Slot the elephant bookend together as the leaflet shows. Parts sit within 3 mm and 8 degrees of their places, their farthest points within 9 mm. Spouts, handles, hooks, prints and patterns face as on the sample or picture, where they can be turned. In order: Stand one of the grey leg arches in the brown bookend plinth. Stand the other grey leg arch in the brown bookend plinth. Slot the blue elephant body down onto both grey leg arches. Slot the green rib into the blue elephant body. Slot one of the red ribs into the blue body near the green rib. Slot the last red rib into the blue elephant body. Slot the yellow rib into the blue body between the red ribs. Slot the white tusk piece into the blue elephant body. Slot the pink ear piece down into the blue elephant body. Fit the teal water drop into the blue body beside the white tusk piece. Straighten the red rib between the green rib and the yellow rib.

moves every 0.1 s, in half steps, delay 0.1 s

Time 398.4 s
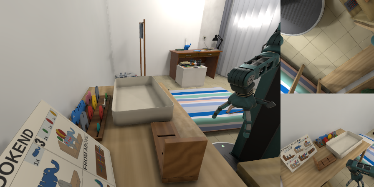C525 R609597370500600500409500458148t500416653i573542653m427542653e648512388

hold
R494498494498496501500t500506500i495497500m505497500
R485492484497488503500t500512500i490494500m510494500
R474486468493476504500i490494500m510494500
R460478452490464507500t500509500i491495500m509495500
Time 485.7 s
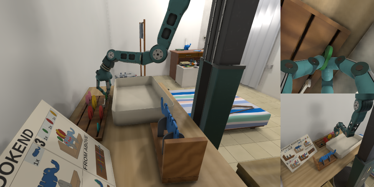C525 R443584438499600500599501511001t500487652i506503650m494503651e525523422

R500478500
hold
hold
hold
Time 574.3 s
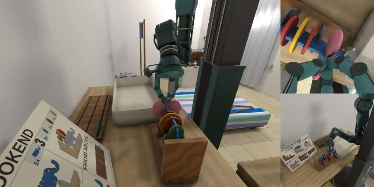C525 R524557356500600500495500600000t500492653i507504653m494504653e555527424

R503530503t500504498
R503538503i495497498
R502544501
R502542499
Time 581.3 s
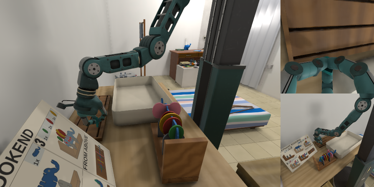C525 R449581362496591541539463585001t500494651i505503651m489507652e512510390

R501470502e498468501
hold
hold
hold
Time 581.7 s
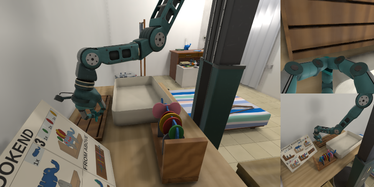C525 R449576362496591541539463585001t500494651i505503651m489507652e512506390

hold
hold
R506486500500496500500
R518474503500490500500
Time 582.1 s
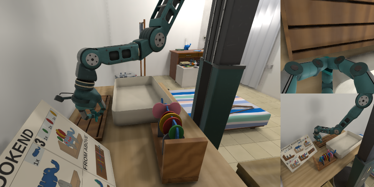C525 R450575362495591541538463585001t500494651i505503651m489507652e513506390

R542470506500478500500
R566470511500464500500
R586472515498452501500
R598474520498446501500
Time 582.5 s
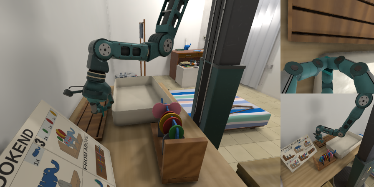C525 R462568364485591538516465592001t500494651i505503651m489507652e526513398

R605476520498442501500
R605476520498442501500
R602476519500442500500
R602476519500442500500
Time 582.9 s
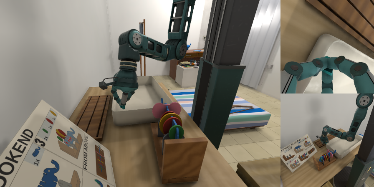C525 R484563368470592526477466591001t500494651i505503651m489507652e545518411

R602476519498442501500
R603478521498442501500
R603478521500442500500
R600478520500442500500
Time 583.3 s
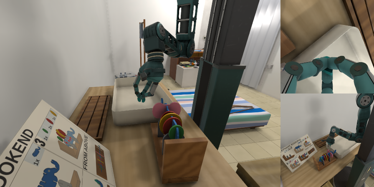C525 R508557372460591508437466570001t500494651i505503651m489507652e560517426

R591480516498446501500
R578486516498454499500
R556496512499468498500
R533506507500482500500
